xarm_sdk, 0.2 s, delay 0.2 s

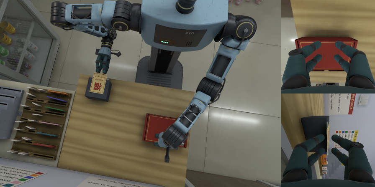R 213 -369 928, 100 -5 -6, 6 0 100, 15, tips 19 -16 131, 19 16 131, -19 16 131, -19 -16 131. L 553 10 994, 14 -1 -99, -4 -100 0, 30, tips 19 23 131, 19 -23 131, -19 -24 131, -19 23 131. Base. Camera 531 -107 1919, -21 -3 -98, -12 99 0
right.set_servo_cartesian([212.9, -368.5, 928.0, 93.5, -0.1, 87.2])
right.set_gripper_position(115)
right.move_thumb(19.0, -15.7, 131.2)
right.move_index(18.6, 15.5, 130.9)
right.move_middle(-18.6, 15.8, 131.2)
right.move_ring(-18.6, -15.9, 130.7)
left.set_servo_cartesian([553.3, 10.4, 994.1, 180.0, -7.9, -2.4])
left.set_gripper_position(229)
left.move_thumb(18.8, 23.2, 131.3)
left.move_index(18.6, -23.1, 130.8)
left.move_middle(-18.6, -23.6, 131.1)
left.move_ring(-18.6, 23.2, 131.0)
base.move(0.0, 0.0, 0.0)

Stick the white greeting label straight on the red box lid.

right.set_servo_cartesian([230.1, -369.1, 927.0, 93.1, -0.2, 87.2])
right.set_gripper_position(116)
right.move_index(18.6, 15.9, 131.0)
right.move_middle(-18.6, 15.6, 131.0)
right.move_ring(-18.6, -16.2, 130.8)
left.set_servo_cartesian([564.3, 15.6, 1001.4, 180.1, -8.1, -2.4])
left.set_gripper_position(222)
left.move_thumb(18.0, 22.6, 130.7)
left.move_index(18.6, -22.8, 130.8)
left.move_middle(-18.6, -23.8, 131.4)
left.move_ring(-18.6, 23.3, 131.0)
base.move(-0.1, 0.1, 0.0)
